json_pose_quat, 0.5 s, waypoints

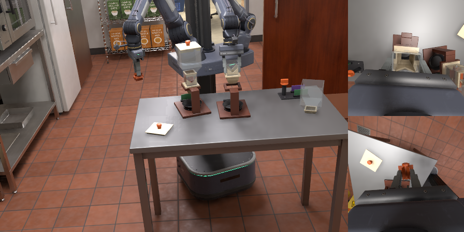R 316 -530 1031, 0 -1 -100, -100 -5 0, 23. L 521 -112 1022, 25 -9 -96, -34 -94 0, 57. Base. Camera 2163 -929 1701, -86 26 -44, 33 94 -8
{"right": {"position": [0.316, -0.530, 1.031], "rotation": [0.003, 0.725, -0.689, 0.001], "gripper": 0.023}, "left": {"position": [0.521, -0.112, 1.022], "rotation": [0.025, 0.976, -0.170, 0.131], "gripper": 0.057}, "base": [0.000, 0.000, 0.000]}

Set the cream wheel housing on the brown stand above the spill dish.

{"right": {"gripper": 0.018}, "left": {"position": [0.520, -0.111, 1.007], "gripper": 0.052}}
